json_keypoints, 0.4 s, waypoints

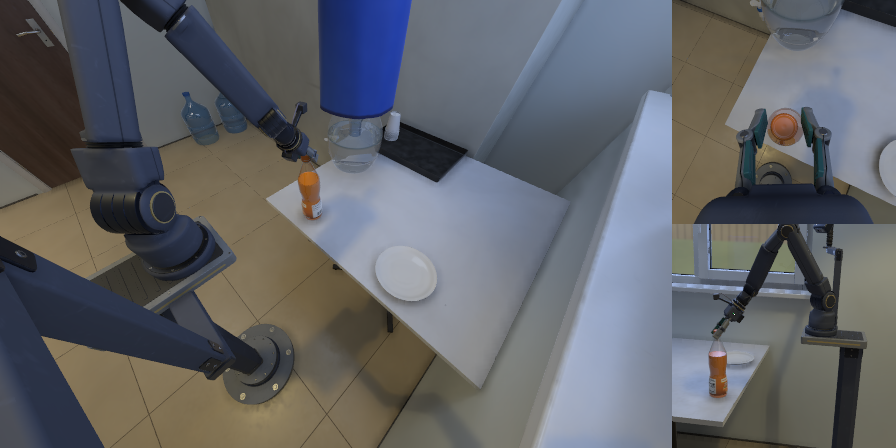R 530 92 273, 56 28 -78, 44 -90 0, 44. Camera 163 -406 693, 44 44 -78, 71 -71 0
{"arm": {"points": [462.1, 58.6, 366.7, 515.5, 121.1, 273.6, 543.9, 63.3, 273.4]}}

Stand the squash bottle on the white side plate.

{"arm": {"points": [462.0, 58.2, 366.0, 525.5, 102.3, 273.5, 535.3, 82.4, 273.4]}}
